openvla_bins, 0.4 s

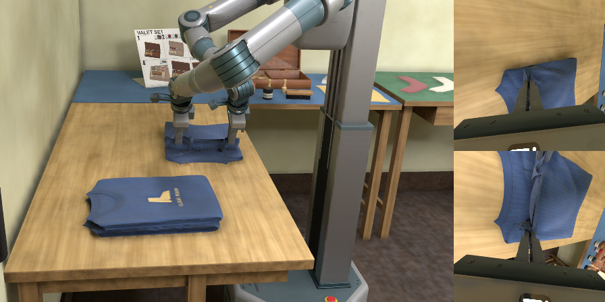R 13 -38 1854, -11 61 78, -10 -79 61, 4. L -168 -39 1828, -12 61 78, -10 -79 61, 4. Base. Camera 710, 5 -93 -37

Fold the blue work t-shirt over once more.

127 137 130 128 128 128 0 128 137 131 128 128 128 0 128 128 128
